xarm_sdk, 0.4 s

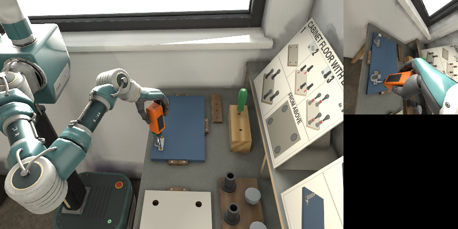R 446 -70 195, 21 -15 -97, 54 84 -1, 36, tips 19 20 125, 22 71 125, 4 71 125, -14 70 122, -28 68 110. Base. Camera 608 -721 851, -11 70 -70, 99 10 -6
arm.set_servo_cartesian([445.7, -70.3, 195.3, -179.5, 14.9, 147.5])
arm.set_gripper_position(316)
arm.move_thumb(19.1, 20.3, 124.6)
arm.move_index(21.6, 71.0, 125.5)
arm.move_middle(4.1, 70.9, 125.3)
arm.move_ring(-13.6, 69.5, 121.6)
arm.move_little(-28.0, 68.0, 109.5)
base.move(0.0, 0.0, 0.0)

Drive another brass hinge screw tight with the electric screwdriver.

arm.set_servo_cartesian([445.7, -72.2, 200.4, -179.8, 14.8, 162.3])
arm.set_gripper_position(166)
arm.move_thumb(25.5, 59.5, 109.3)
arm.move_index(20.3, 46.8, 117.7)
arm.move_middle(3.8, 59.4, 121.3)
arm.move_ring(-12.5, 63.6, 119.9)
arm.move_little(-27.9, 67.8, 109.5)
